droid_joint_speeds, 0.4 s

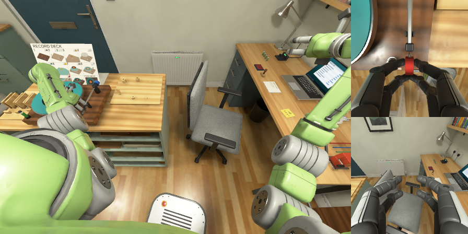R joints 20 32 51 65 63 -108 107, 727 -302 452, 87 20 -45, 22 -98 0, 30, tips 18 -23 147, 18 23 147, -18 23 147, -18 -23 147. L joints 54 33 60 5 42 -120 90, 418 659 114, 2 1 -100, 23 -97 0, 13, tips 19 14 146, 18 -15 146, -18 -5 146, -18 6 146. Torso joints 730. Base. Head 15 54. Camera 105 20 708, 57 15 -81, 26 -97 0

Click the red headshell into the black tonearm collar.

[0.00, 0.00, 0.02, -0.03, -0.01, 0.01, -0.01, 0.76, 0.000, 0.000, 0.000, 0.000, 0.000, 0.000, 0.000, 0.000, 0.000, 0.000, 0.000, 0.000, -0.04, 0.17, -0.22, 0.01, -0.04, 0.02, 0.03, 1.00, 0.000, 0.000, 0.000, 0.000, 0.000, 0.000, 0.000, 0.000, 0.000, 0.000, 0.000, 0.000, -0.001, 0.000, 0.000, 0.000, 0.00, 0.00]
